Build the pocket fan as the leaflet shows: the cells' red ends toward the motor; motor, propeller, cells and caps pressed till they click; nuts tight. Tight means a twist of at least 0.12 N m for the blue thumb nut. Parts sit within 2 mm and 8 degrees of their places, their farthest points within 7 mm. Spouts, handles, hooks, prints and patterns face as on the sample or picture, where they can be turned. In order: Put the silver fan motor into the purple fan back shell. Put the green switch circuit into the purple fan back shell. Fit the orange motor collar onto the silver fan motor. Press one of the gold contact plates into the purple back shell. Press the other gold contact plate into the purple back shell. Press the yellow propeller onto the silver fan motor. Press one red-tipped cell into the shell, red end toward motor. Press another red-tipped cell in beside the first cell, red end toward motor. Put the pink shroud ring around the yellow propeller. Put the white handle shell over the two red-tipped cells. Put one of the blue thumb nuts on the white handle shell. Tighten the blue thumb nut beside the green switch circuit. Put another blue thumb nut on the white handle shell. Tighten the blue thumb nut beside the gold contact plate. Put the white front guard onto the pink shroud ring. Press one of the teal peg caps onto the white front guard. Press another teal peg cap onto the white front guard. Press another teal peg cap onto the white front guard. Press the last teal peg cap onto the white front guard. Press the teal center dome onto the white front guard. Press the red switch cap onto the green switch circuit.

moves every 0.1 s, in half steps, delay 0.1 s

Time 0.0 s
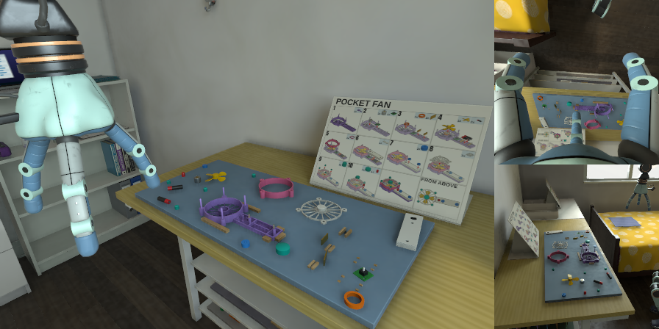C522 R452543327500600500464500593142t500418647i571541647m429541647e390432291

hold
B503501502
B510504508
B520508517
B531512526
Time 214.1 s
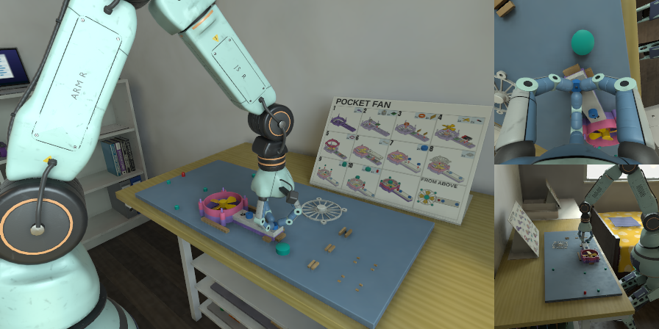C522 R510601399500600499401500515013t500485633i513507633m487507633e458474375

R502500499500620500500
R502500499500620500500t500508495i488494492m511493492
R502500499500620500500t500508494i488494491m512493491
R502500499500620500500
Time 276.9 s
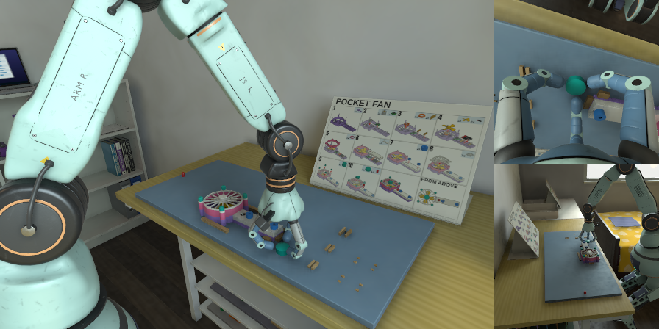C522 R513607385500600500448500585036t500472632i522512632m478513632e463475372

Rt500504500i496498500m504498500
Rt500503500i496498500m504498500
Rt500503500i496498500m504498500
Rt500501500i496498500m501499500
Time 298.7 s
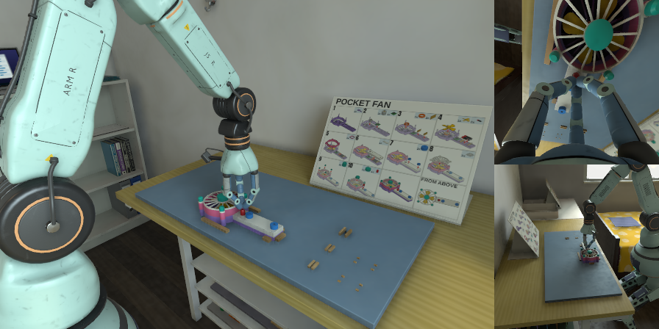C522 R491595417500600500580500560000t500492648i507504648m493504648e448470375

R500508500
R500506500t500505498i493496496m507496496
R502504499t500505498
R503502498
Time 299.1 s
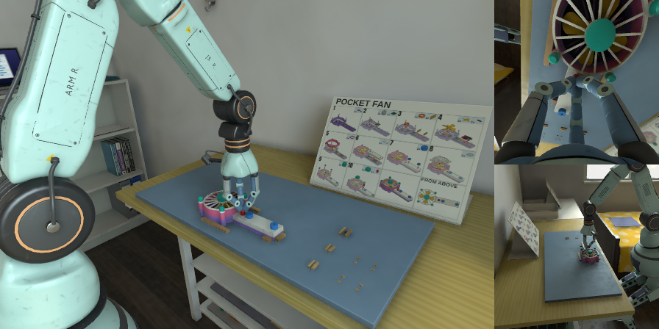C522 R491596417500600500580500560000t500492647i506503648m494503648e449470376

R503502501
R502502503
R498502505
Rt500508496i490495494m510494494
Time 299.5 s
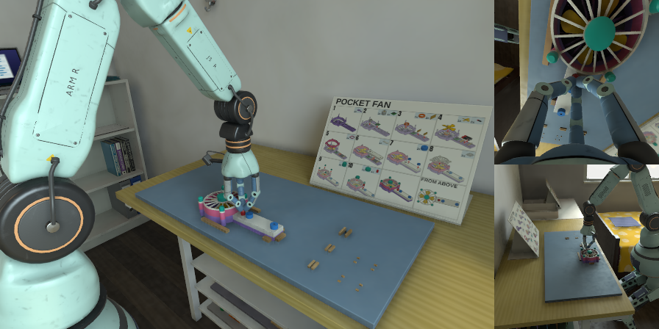C522 R492596417500600500580500560000t500492647i506503648m494503648e449471376

R496500500t500507496i488494494m512494494
R495500496
R497500495
R500500496t500507497
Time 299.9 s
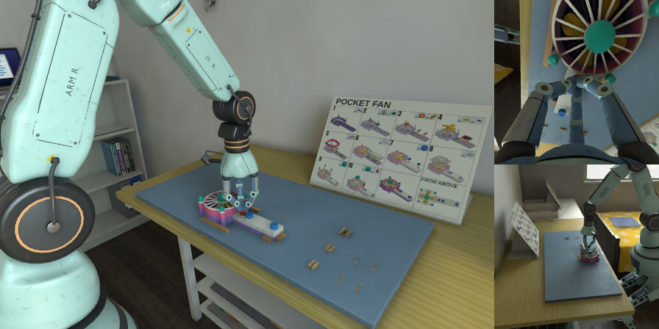C522 R491596417500600500580500560000t500492647i506503648m494503648e449470376

R502502499
R504504503
R501506502
R500510500
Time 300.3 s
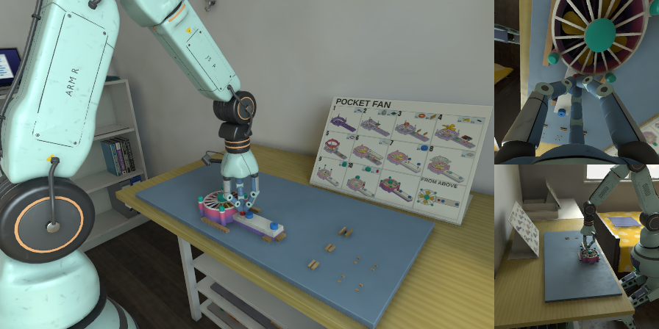C522 R491596417500600500580500560000t500492647i506503648m494503648e449470376

R500514500
R500520500
R499526498
R499530498
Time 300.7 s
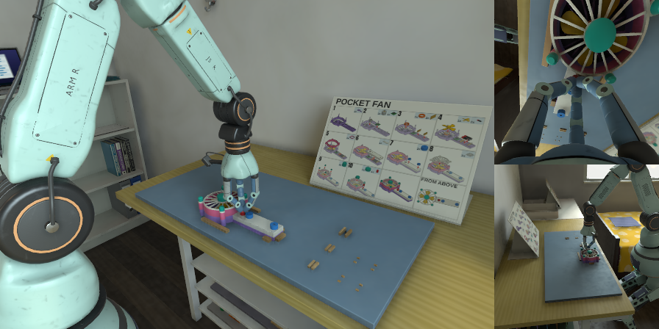C522 R491597417500600501580499560000t500492647i505503648m495503648e449471377

R499532498
R499528498
R499518498
R499506498
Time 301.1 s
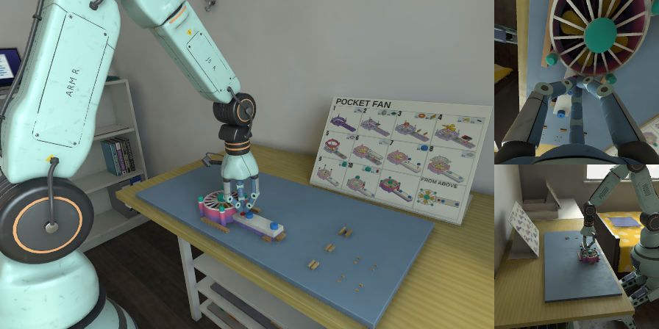C522 R491597417500600501580499560000t500492647i506503648m495503648e450471377

R499502498
R499498498
hold
hold
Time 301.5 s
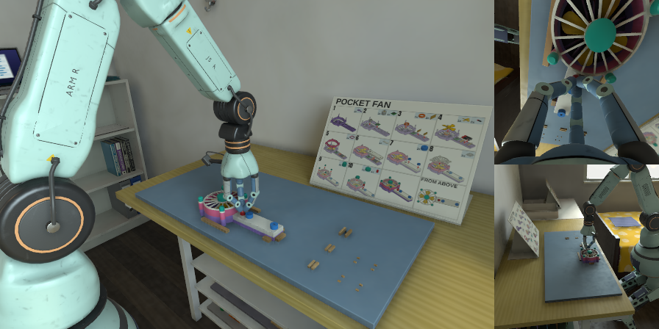C522 R491597417500600500580500560000t500492647i506503648m494503648e449471376

hold
R500500500t500506497i489494494m511494494
R500496500t500496499i499500497m501500497
R500490500t500478501i517511500m482511500
R500484500t500468500i529518499m474516499
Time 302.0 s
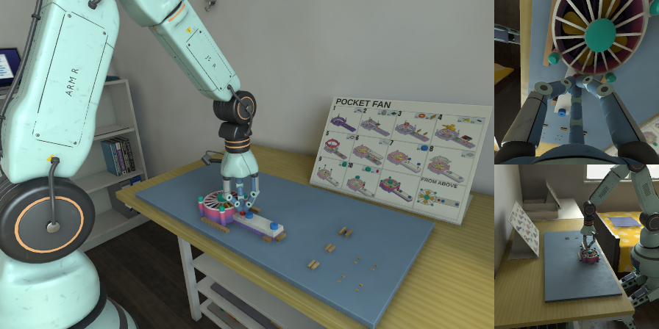C522 R491596417500600500580500560001t500490647i507503648m493503647e449470376

R500468500i529517500m471517500
R500452500t500484499i519511499
R501440502i509505499m490506499
R501436502
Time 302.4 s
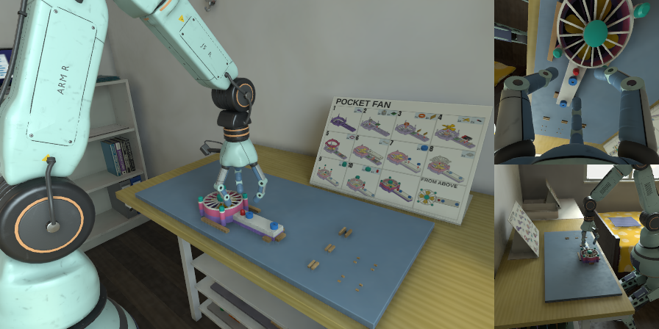C522 R491588417500600500580500560065t500459647i535520647m465520647e445468373

R500442500
R500454500
R502468499
R500480500
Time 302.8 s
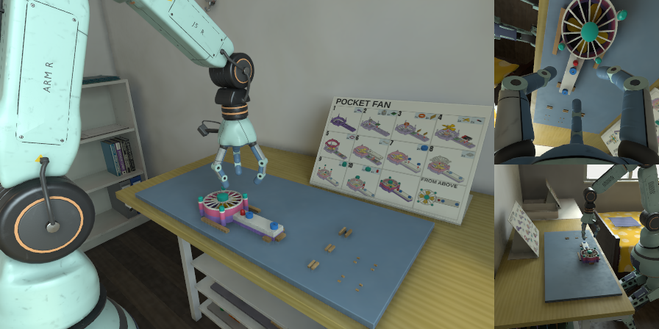C522 R491576417500600500580500560070t500457647i537522647m463522647e440465367

R501490502
hold
R500500500
hold
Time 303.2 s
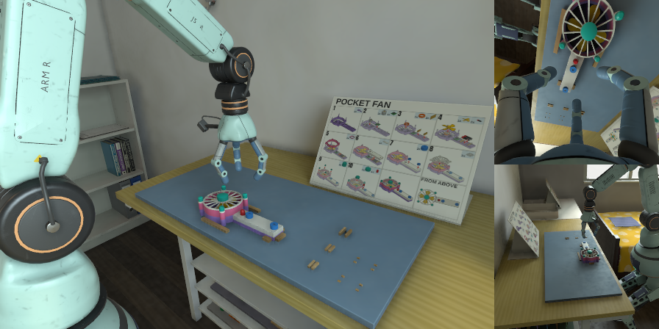C522 R491574417500600500580500560070t500457647i537522647m463522647e439465367

hold
hold
hold
hold
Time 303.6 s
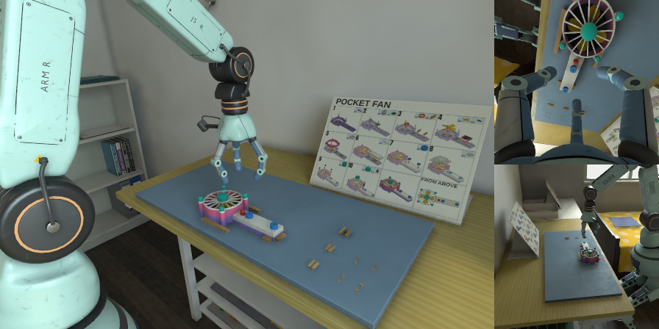C522 R491574417500600500580500560070t500457647i537522647m463522647e439465366

hold
hold
hold
hold
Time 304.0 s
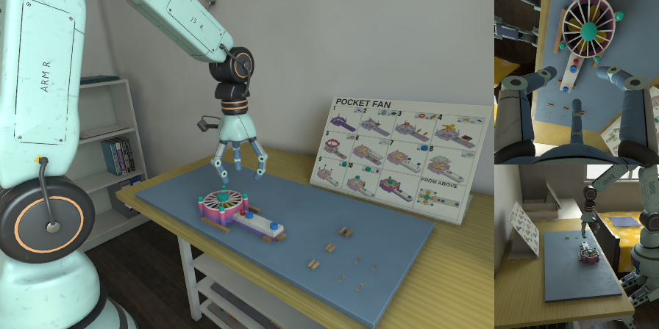C522 R491574417500600500580500560070t500457647i537522647m463522647e439465366

done
